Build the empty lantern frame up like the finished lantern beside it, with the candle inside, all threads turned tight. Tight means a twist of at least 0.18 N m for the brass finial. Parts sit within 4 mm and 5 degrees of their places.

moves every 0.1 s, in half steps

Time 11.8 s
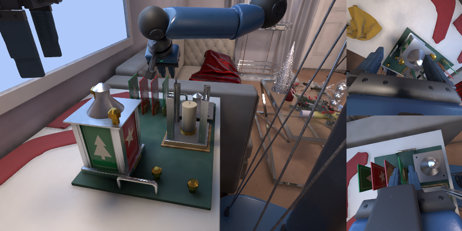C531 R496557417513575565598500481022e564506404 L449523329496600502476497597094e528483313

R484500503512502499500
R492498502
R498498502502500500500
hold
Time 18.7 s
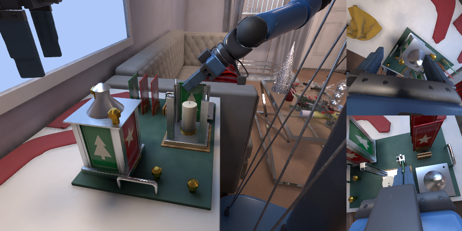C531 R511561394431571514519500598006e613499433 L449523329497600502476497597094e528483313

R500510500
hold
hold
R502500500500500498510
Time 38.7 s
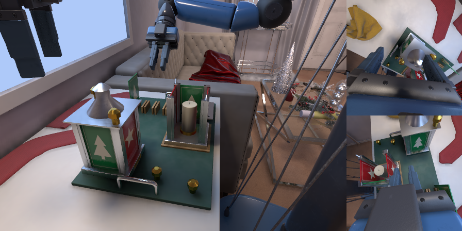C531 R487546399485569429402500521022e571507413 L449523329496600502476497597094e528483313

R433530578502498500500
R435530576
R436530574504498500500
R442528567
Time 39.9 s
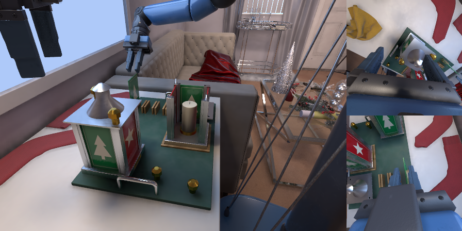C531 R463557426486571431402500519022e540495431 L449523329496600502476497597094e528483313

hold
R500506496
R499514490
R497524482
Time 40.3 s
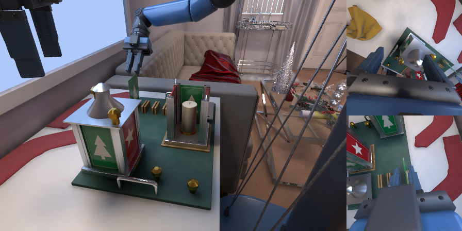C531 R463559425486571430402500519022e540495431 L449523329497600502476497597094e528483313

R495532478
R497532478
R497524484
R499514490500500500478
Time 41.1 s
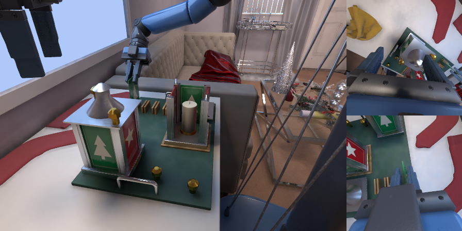C531 R462566420486570430402500519011e537493430 L449523329497600502476497597094e528483313

hold
hold
hold
hold
R502482500
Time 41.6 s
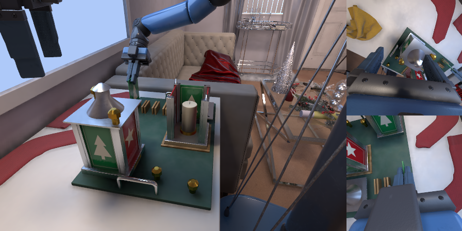C531 R462566420486570430402500519006e537493430 L449523329497600502476497597094e528483313

R502460500
R500440500500502500500
R502426496500504500500
R509424483500512500500
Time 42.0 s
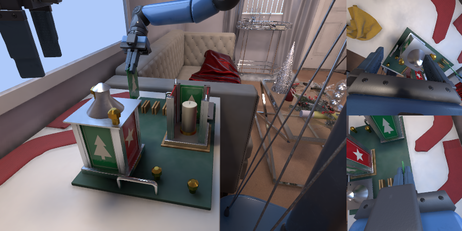C531 R462554420485571431402500521006e542497428 L449523329497600502476497597094e528483313

R516430467500520500500
R521440457498528500500
R523450451498534500500
R525458447500538500500
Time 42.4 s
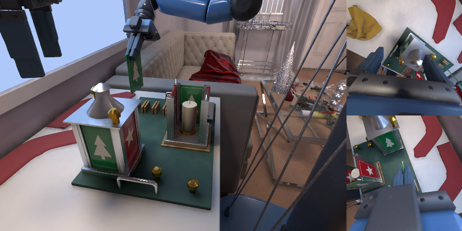C531 R466541411472571436409500541006e557504419 L449523329497600502476497597094e528483313

R525464447500538500500
R527468450498536500500
R529470452498536500500
R531470452500536500500
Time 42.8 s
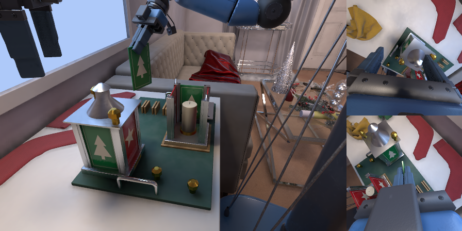C531 R472534400455572447424500565006e575508411 L449523329497600502476497597094e528483313

R535470450500536500500
R539470448500536500500
R543472448500536498500
R547472449500536498500
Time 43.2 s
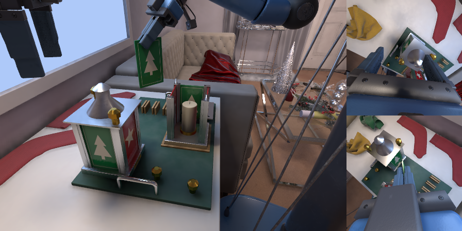C531 R481527389442572462445500584006e591508409 L449523329497600502476497597094e528483313

R551474449500536498500
R553476451500536498500
R549478457500536498500
R542482464500536498500
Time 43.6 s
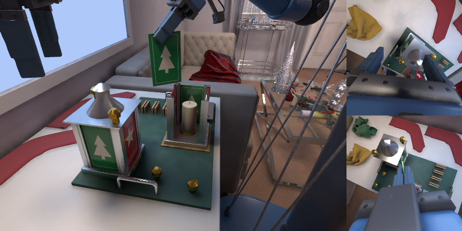C531 R492521378435573480470499595006e600506417 L449523329497600502476497597094e528483313

R538486470498536498500
R531490476498536498500
R527492480500536498500
R525498483500536496500
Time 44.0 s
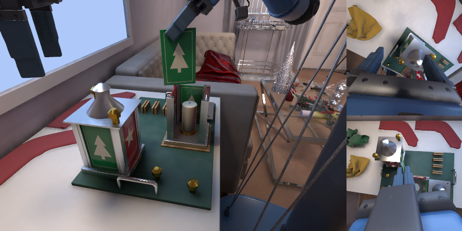C531 R500519373433574499498500600006e596506421 L449523329497600502476497597094e528483313

R523504485498534496500
R519514489500526498500
R512524493500518500500
R506528496500510500500
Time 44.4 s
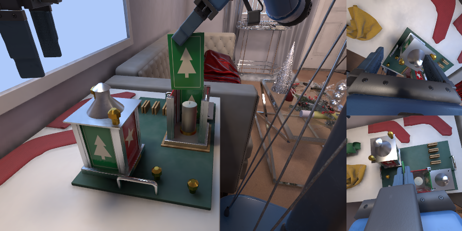C531 R504522370435575512518500598006e590507419 L449523329497600502476497597094e528483313

R504526500
R502516500
hold
hold
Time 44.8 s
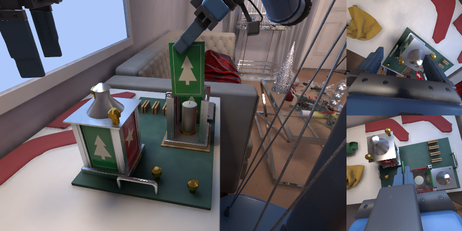C531 R504526370435575513519500598006e591507420 L449523329497600502476497597094e528483313

R500498500
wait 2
R500502500
R500506500
R498510502
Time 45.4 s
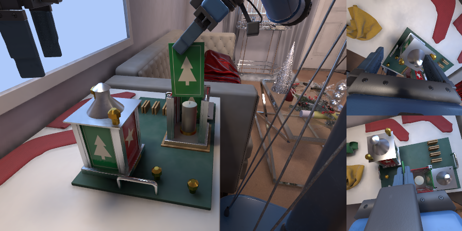C531 R504526370435575513519500598006e591507420 L449523329497600502476497597094e528483313

R496510502
R496510500
R500512500
R504518500500500504500
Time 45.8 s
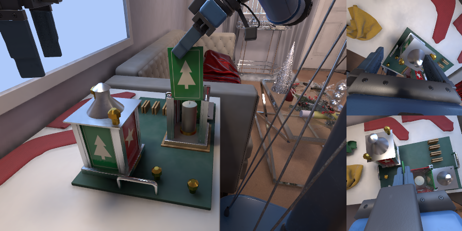C531 R503529370435575513519500598006e592507421 L449523329496600502476497597094e528483313

R508526498502500508500
R510534497502500508500
R510542499502500508500
R506556498
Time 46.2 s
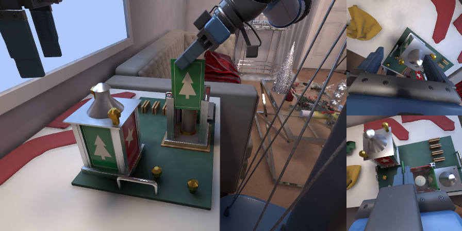C531 R505536370431571514520500598006e593506425 L449523329497600502476497597094e528483313

R504570500
R502576500
R500576500
R500566500
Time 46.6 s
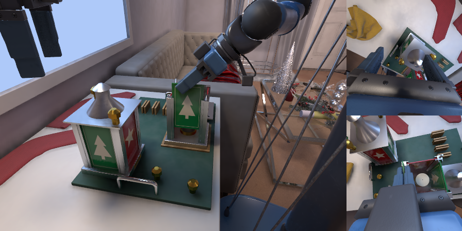C531 R505553370430570514520500598006e594506425 L449523329497600502476497597094e528483313

R502550500
R502534500
R502520500
R502510500
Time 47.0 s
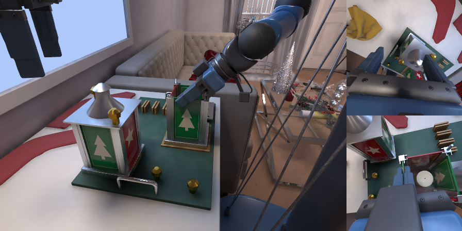C531 R505561370431571514520500598006e593506425 L449523329497600502476497597094e528483313

hold
hold
R500500500500500500510
hold
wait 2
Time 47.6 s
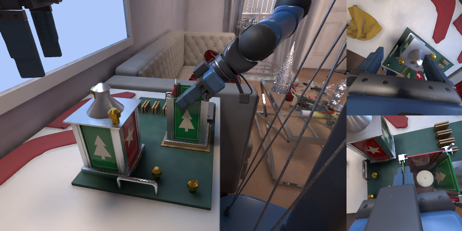C531 R506562370430570514520500598006e593506425 L449523329497600502476497597094e528483313

hold
hold
R502490498
R506474498
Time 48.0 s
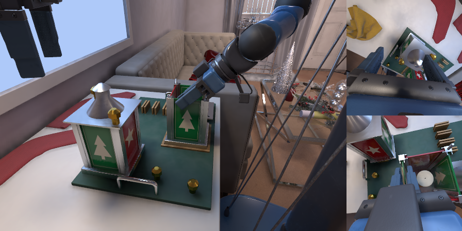C531 R506561369430570514520500598016e593506425 L449523329497600502476497597094e528483313

R508458498500498500540
R508446498500496498540
R496438502500490500534
R476434505500482500500
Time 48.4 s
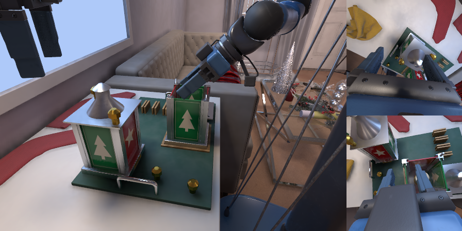C531 R506550369430571511515500599059e595505427 L449523329497600502476497597094e528483313

R461438510500474498500
R453444513500468498500
R455454515500464500500
R465464522502464500500
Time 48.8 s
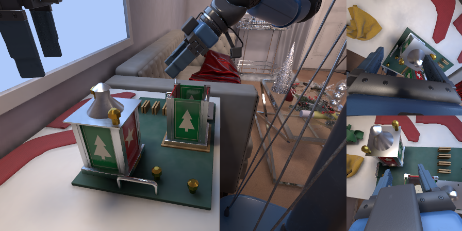C531 R497538372431572494492500600064e601505424 L449523329497600502476497597094e528483313

R476474529502464498500
R486482531500464498500
R494490534500464498500
R500494536502464498500
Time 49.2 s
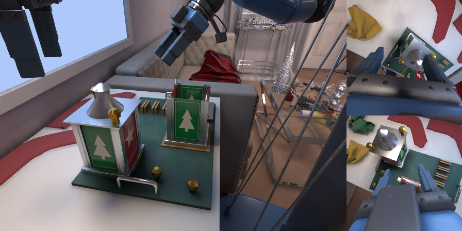C531 R493533379436573476465501594064e606505417 L449523329497600502476497597094e528483313

R504498538502464498500
R508502539502464498500
R510504541502464498500
R513506543502464498500
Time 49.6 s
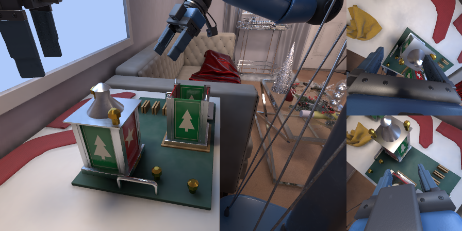C531 R495534388446574460441500581064e605505409 L449523329496600502476497597094e528483313

R515510543502464500500
R521518545500464500500
R525526550500464500500
R531536550502464500500
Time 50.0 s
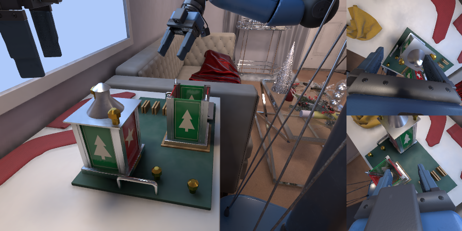C531 R499537398459574447421500562064e598506404 L449523329496600502476497597094e528483313

R537548552502466500500
R543560555500466500500
R547568555498468500500
R551572551496472500500
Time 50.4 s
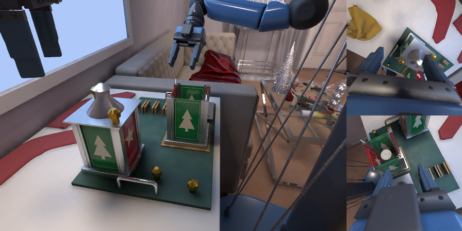C531 R509550410473573437408500539064e591507403 L449523329496600502476497597094e528483313

R551576545496476502500
R550578541498480502500
R544570535498484500500
R539560526498486500500
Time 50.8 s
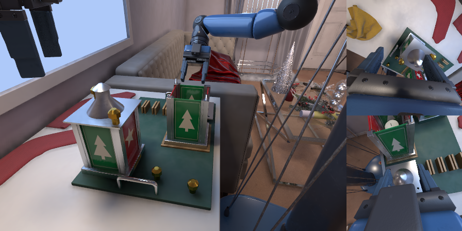C531 R519566419483570431403500525064e586508406 L449523329496600502476497597094e528483313

R529546520500490500500
R519530513500494500500
R510516509
R504506502
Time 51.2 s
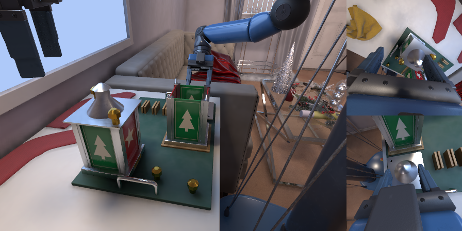C531 R524574422486569429402500519064e584508408 L449523329497600502476497597094e528483313

hold
hold
R499512488
R497524476
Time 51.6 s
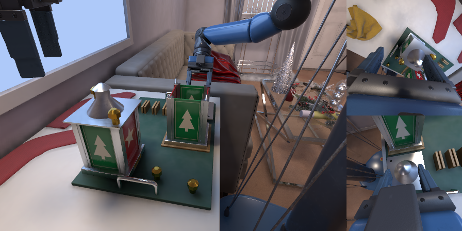C531 R524576421486570430402500519064e584508408 L449523329497600502476497597094e528483313

R494532468
R492534465
R496530470
R497520480500500500467
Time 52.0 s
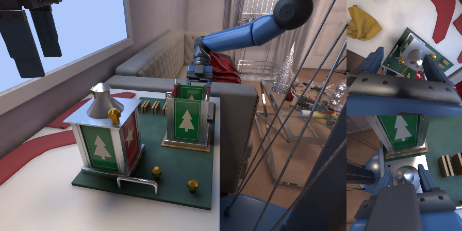C531 R523583414486570429402500519064e585508407 L449523329497600502476497597094e528483313

R499510490
R498504496
hold
hold
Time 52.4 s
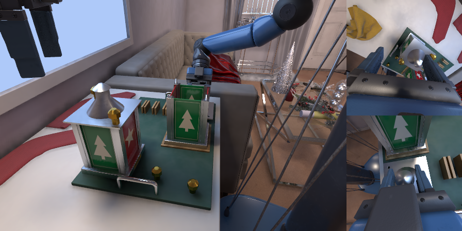C531 R522584413486570430402500519043e585508407 L449523329497600502476497597094e528483313

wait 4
R500500500500500500490
hold
hold
R500480500
R500458500
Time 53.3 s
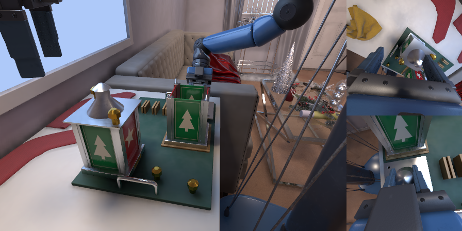C531 R522582413486570430402500519039e585508407 L449523329497600502476497597094e528483313

R500432500
R500410498
R492398496498502500500
R482396493498504500500
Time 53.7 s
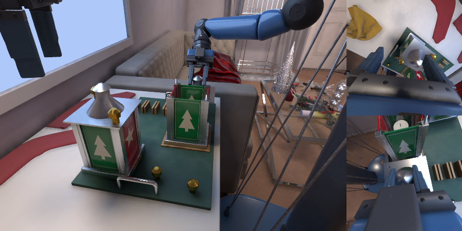C531 R521564413486570430402500520039e590508403 L449523329497600502476497597094e528483313

R468398492498506500500
R457406485498506500500
R448416471498508502500
R447426453498508502500
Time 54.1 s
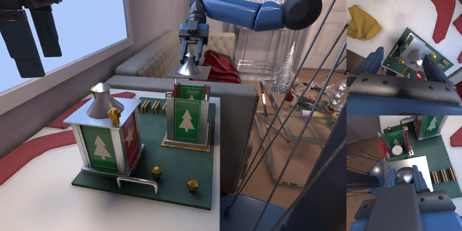C531 R512543409482570431403500525039e589508405 L449523329497600502476497597094e528483313

R464446430
R485466409
R506488400500494500500
R520506401500490500500
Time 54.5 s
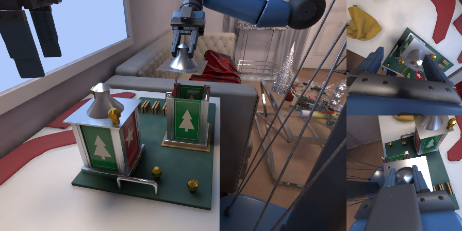C531 R508535390482570431403500525039e593507406 L449523329497600502476497597094e528483313

R523520415498492502500
R522528437498494502500
R514530465500496500500
R507526486
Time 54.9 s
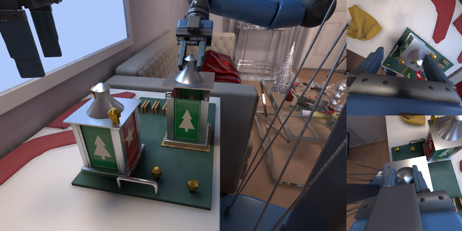C531 R512540376486570430402500520039e600506407 L449523329497600502476497597094e528483313

R502516496500498500500
hold
hold
hold
R500502500
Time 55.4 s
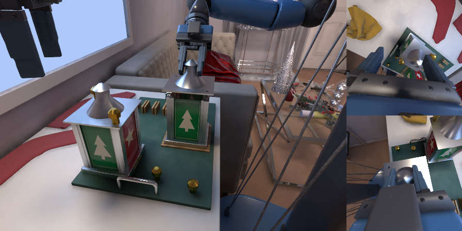C531 R512542375486570429402500519039e600506407 L449523329497600502476497597094e528483313

R498506502
R498512502
R500518500
R502520500
